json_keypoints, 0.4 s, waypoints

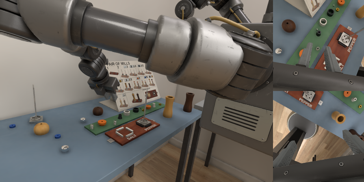R 378 -83 326, 0 0 -100, 71 -71 0, 110. L 529 170 152, 25 -60 -76, -92 -40 0, 30. Camera -19 605 392, 65 -71 -28, -72 -69 9
{"right": {"points": [378.0, -82.7, 446.3, 331.9, -36.9, 326.3, 424.0, -128.7, 326.3]}, "left": {"points": [498.4, 241.4, 243.7, 506.1, 160.0, 152.4, 551.7, 179.5, 152.3]}}

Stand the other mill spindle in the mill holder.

{"right": {"points": [377.8, -82.5, 446.3, 331.7, -36.7, 326.3, 423.8, -128.5, 326.3]}, "left": {"points": [576.5, 339.7, 237.1, 608.6, 265.4, 145.0, 645.9, 298.0, 145.1]}}
